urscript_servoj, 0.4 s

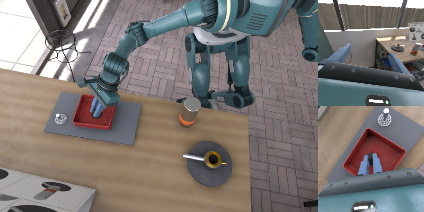R joints -35 53 64 101 -139 91 39, 237 -722 836, 18 -49 -85, -94 -35 0, 12. L joints 25 25 17 140 -109 78 -16, 423 183 1065, 72 -69 -7, -69 -69 -22, 110. Torso joints 267. Base. Camera 636 -658 1504, -46 21 -86, 32 95 6
servoj([-0.6121, 0.9168, 1.1197, 1.7618, -2.4344, 1.5892, 0.6799]) # right
rq_move(226) # right
servoj([0.4285, 0.4277, 0.2894, 2.4400, -1.8961, 1.3591, -0.2803]) # left
rq_move(0) # left
set_torso([0.267])
set_base([0.000, 0.000, 0.0000])

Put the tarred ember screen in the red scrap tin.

servoj([-0.6117, 0.9192, 1.1180, 1.7595, -2.4326, 1.5927, 0.6805]) # right
rq_move(182) # right
set_base([0.000, 0.000, -0.0002])
